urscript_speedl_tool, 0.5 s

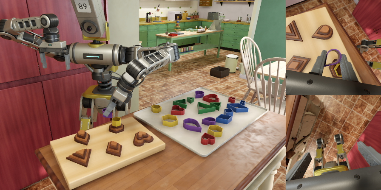R -417 294 1020, 0 100 0, -99 0 15, 110. L -137 404 773, -56 83 3, 4 -1 100, 33. Base. Camera 546, 0 40 92, 100 -1 0

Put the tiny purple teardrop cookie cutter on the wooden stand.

speedl(in_tool([0.000, 0.000, 0.000, 0.00, 0.00, 0.00]), a=5) # right
rq_move(0) # right
speedl(in_tool([0.117, -0.073, 0.132, -0.36, 0.00, 0.55]), a=5) # left
rq_move(188) # left
set_base([0.000, 0.000, 0.000])
